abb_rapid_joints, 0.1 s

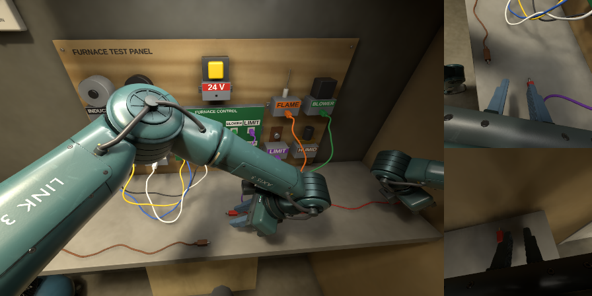R joints 101 69 -123 102 -130 92 -55, 435 -527 61, 6 -70 -71, -100 -8 -1, 20. L joints 103 -21 -120 79 -84 97 -13, 397 -40 59, 27 58 -76, 94 -34 8, 32. Torso joints 383. Base. Head 0 35. Camera 117 0 478, 81 0 -58, 0 -100 0
T_ROB_R: MoveAbsJ [101.5,68.9,-122.8,102.2,-129.5,91.5,-54.8], vmax, fine, tool0;
T_ROB_R: g_MoveTo 19.7;
T_ROB_L: MoveAbsJ [103.4,-21.1,-119.8,79.4,-83.9,97.0,-13.4], vmax, fine, tool0;
T_ROB_L: g_MoveTo 31.7;
Set_torso [383.2];
Set_base [0.0,0.0,0.0];
Set_head [0.0,35.4];

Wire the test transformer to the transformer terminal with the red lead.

T_ROB_R: MoveAbsJ [101.1,68.3,-122.8,101.5,-129.4,91.1,-54.7], vmax, fine, tool0;
T_ROB_L: MoveAbsJ [103.2,-21.0,-120.0,79.4,-84.3,96.6,-13.9], vmax, fine, tool0;
Set_base [0.1,0.0,0.0];
